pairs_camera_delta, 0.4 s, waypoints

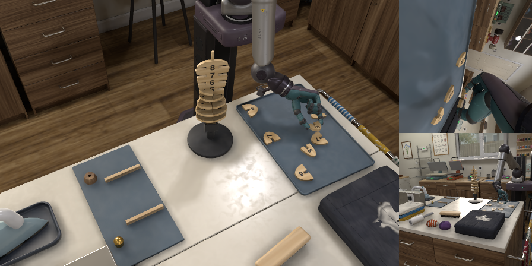R 370 -32 1380, 35 92 -18, 89 -27 37, 27, tips 14 17 124, 15 72 125, 7 45 63, -10 43 56, -22 42 51. Base. Camera 1950, 1 -66 -75

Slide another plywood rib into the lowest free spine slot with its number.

position x=-16 y=-10 z=+22 rotation rx=+5.3 ry=-24.2 rz=-24.0 grip=-15 thumb thumb_x=+1 thumb_y=+12 thumb_z=-2 index index_x=+2 index_y=-12 index_z=-3 middle middle_x=+0 middle_y=+0 middle_z=+0 ring ring_x=+0 ring_y=+0 ring_z=+0 little little_x=+0 little_y=+0 little_z=+0 | base forward=+0 left=+0 turn_left=+0.0
